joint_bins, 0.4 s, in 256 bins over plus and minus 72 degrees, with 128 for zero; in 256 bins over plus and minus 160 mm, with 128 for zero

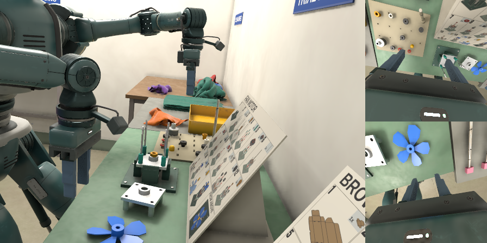R joints 91 74 -100 124 -95 82 -129, 359 -301 125, 1 1 -100, 1 -100 -1, 43. L joints 105 40 -95 93 -82 92 -122, 500 184 254, 7 1 -100, 8 -100 0, 102. Torso joints 379. Base. Camera 609 -821 421, -12 96 -27, 98 15 11

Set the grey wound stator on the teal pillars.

128 129 128 129 128 128 128 100 129 128 128 129 128 128 129 237 128 181 153 128
